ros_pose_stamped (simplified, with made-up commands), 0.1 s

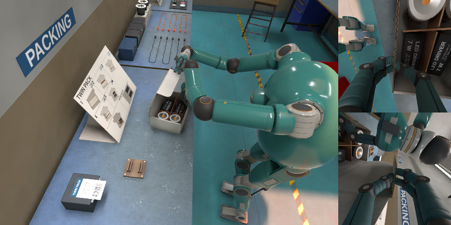R 581 -74 220, -2 100 2, -35 -2 94, 0, tips 0 -7 145, 12 9 147, -12 5 146. L 487 -22 71, -6 0 -100, 100 2 -6, 0, tips 0 7 145, 12 -7 146, -12 -7 146. Base. Camera 355 892 901, 18 -69 -70, -95 -30 5
right_pose: {position: {x: 0.5811, y: -0.0745, z: 0.2204}, orientation: {x: -0.133, y: 0.688, z: 0.703, w: 0.118}}
right_gripper: {position: 0.0000}
right_thumb: {thumb_x: 0.0000, thumb_y: -0.0074, thumb_z: 0.1451}
right_index: {index_x: 0.0115, index_y: 0.0085, index_z: 0.1471}
right_middle: {middle_x: -0.0115, middle_y: 0.0047, middle_z: 0.1455}
left_pose: {position: {x: 0.4873, y: -0.0217, z: 0.0705}, orientation: {x: -0.701, y: -0.713, z: 0.022, w: 0.023}}
left_gripper: {position: 0.0000}
left_thumb: {thumb_x: 0.0000, thumb_y: 0.0070, thumb_z: 0.1446}
left_index: {index_x: 0.0115, index_y: -0.0069, index_z: 0.1459}
left_middle: {middle_x: -0.0115, middle_y: -0.0069, middle_z: 0.1464}
base: {forward: 0.0000, left: 0.0000, turn_left: 0.000}

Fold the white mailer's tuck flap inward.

right_pose: {position: {x: 0.5813, y: -0.0758, z: 0.2092}, orientation: {x: -0.216, y: 0.666, z: 0.683, w: 0.207}}
right_thumb: {thumb_x: 0.0000, thumb_y: 0.0169, thumb_z: 0.1301}
right_index: {index_x: 0.0115, index_y: -0.0176, index_z: 0.1327}
right_middle: {middle_x: -0.0115, middle_y: -0.0099, middle_z: 0.1374}
left_pose: {position: {x: 0.4869, y: -0.0217, z: 0.0707}, orientation: {x: -0.701, y: -0.713, z: 0.022, w: 0.023}}
left_thumb: {thumb_x: 0.0000, thumb_y: -0.0171, thumb_z: 0.1300}
left_index: {index_x: 0.0115, index_y: 0.0111, index_z: 0.1361}
left_middle: {middle_x: -0.0115, middle_y: 0.0131, middle_z: 0.1359}
base: {forward: 0.0001, left: 0.0000, turn_left: 0.000}
